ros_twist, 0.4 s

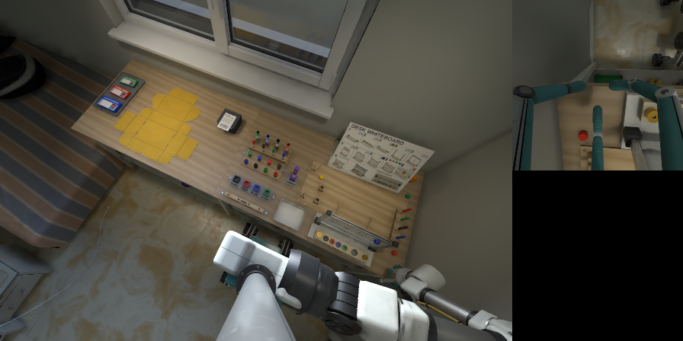R 197 -576 92, -6 -8 -100, 50 86 -10, 39, tips 0 -26 199, 22 13 200, -23 13 199. Base. Camera 23 11 1254, 33 16 -93, 42 -91 -1

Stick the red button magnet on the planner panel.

twist: {linear: {x: 0.187, y: -0.057, z: -0.033}, angular: {x: -0.03, y: -0.04, z: -0.39}}
gripper: {position: 0.039}
thumb: {thumb_x: 0.000, thumb_y: 0.000, thumb_z: 0.000}
index: {index_x: 0.000, index_y: 0.000, index_z: 0.000}
middle: {middle_x: 0.000, middle_y: 0.000, middle_z: 0.000}
cmd_vel: {linear: {x: 0.000, y: 0.000}, angular: {z: 0.000}}
